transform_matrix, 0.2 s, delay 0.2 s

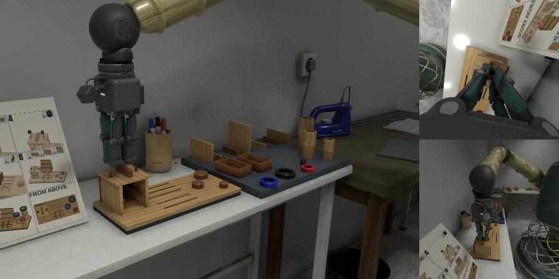R 657 330 126, 0 0 -100, 99 -11 0, 12. Camera 21 766 377, 65 -71 -28, -73 -68 2
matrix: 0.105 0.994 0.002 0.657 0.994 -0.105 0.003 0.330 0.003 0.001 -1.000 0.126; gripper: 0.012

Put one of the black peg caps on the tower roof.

matrix: 0.110 0.994 0.002 0.653 0.994 -0.110 0.002 0.299 0.003 0.002 -1.000 0.124; gripper: 0.000
